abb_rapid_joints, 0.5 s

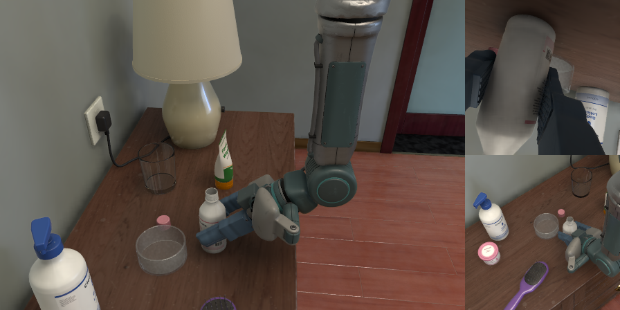R joints -23 65 116 -1 -56 0, 606 247 850, 75 33 -57, -40 92 0, 46. Torso joints 305. Camera 309 705 1391, 39 -73 -56, -89 -46 -2
MoveAbsJ [-23.0,64.8,115.7,-0.8,-55.9,0.1], vmax, fine, tool0;
g_MoveTo 45.5;
Set_torso [305.4];

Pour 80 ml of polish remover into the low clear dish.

MoveAbsJ [-22.7,57.1,115.3,1.2,-37.8,-13.5], vmax, fine, tool0;
g_MoveTo 43.0;
